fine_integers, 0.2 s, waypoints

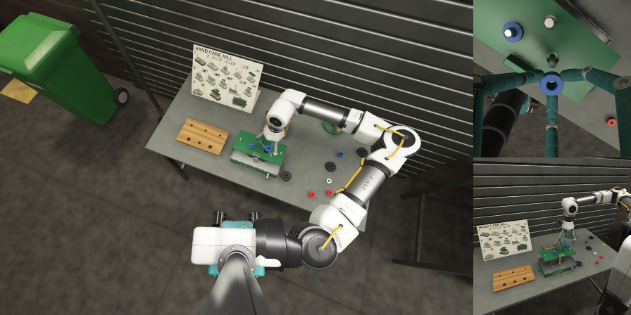R 442 -143 226, 0 0 -100, -24 -97 0, 25, tips 0 -18 199, 15 9 199, -18 11 199. Base. Camera 35 -6 1142, 36 1 -93, 3 -100 0
44155,-14348,22562,31183,-3741,-20,2478,0,-1767,19887,1469,936,19932,-1840,1070,19881,0,0,0

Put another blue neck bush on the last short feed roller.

44304,-14357,22448,31212,-3741,-30,932,0,-1091,19727,251,346,19527,-618,393,19480,0,-17,-1
